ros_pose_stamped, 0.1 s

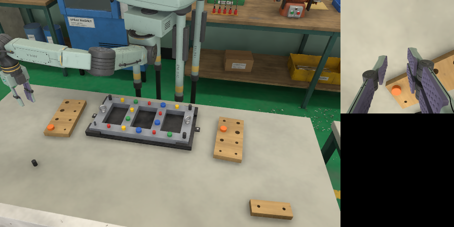R 704 -296 120, 0 -1 -100, -99 12 0, 31. Base. Camera 1207 645 806, -67 -34 -66, -46 89 1
pose: {position: {x: 0.7045, y: -0.2957, z: 0.1200}, orientation: {x: 0.663, y: -0.749, z: 0.002, w: 0.002}}
gripper: {position: 0.0312}
base: {forward: 0.0000, left: 0.0000, turn_left: 0.000}

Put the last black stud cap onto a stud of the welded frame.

pose: {position: {x: 0.7398, y: -0.2549, z: 0.1174}, orientation: {x: 0.663, y: -0.749, z: 0.001, w: 0.000}}
base: {forward: -0.0002, left: 0.0002, turn_left: 0.000}
